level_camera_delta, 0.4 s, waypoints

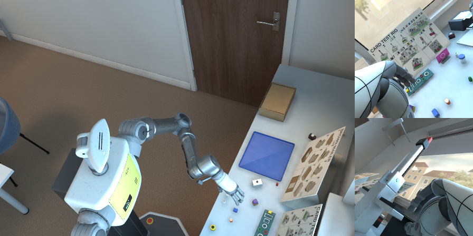R -36 1728 151, 81 47 36, 43 -88 19, 21, tips 16 32 134, 25 69 136, 7 69 135, -12 70 131. L 3 1624 715, 3 100 -2, -79 4 61, 89, tips 10 1 134, 25 -104 136, 7 -104 135, -11 -104 131. Base. Camera 2587, -12 79 60, 99 15 0

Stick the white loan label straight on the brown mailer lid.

R500500500500500501485t502507500i500492500m500492500r500493500 L500500500500500500501t500500500i500500500m500500501r500500500 B500499500
